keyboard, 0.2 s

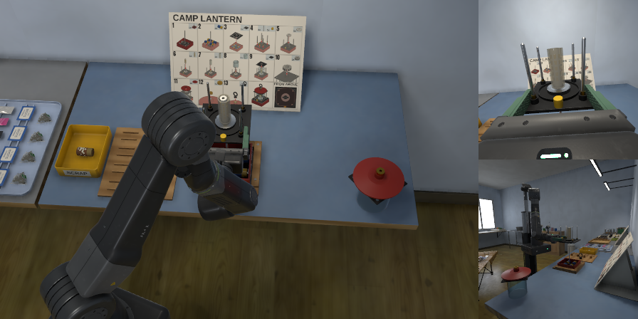R -68 1066 901, 7 0 100, 100 0 -7, 105. Camera 2067, -2 80 60, 100 3 0

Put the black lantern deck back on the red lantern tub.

> f6 x9
